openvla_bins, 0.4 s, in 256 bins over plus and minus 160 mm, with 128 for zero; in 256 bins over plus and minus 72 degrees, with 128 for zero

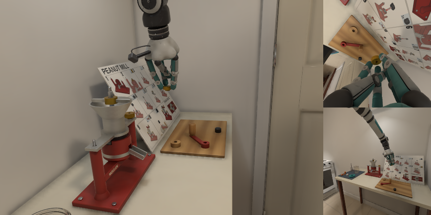R 18 -82 743, 16 83 53, 32 -55 77, 33, tips 0 26 130, 20 -6 154, 13 19 155, -12 20 156, -20 -6 155. Base. Camera 320, -6 -96 -27

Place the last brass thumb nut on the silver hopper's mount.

96 113 61 128 124 126 51 128 128 128 128 128 128 128 128 128 128 128 128 128 128 128 128 128 128
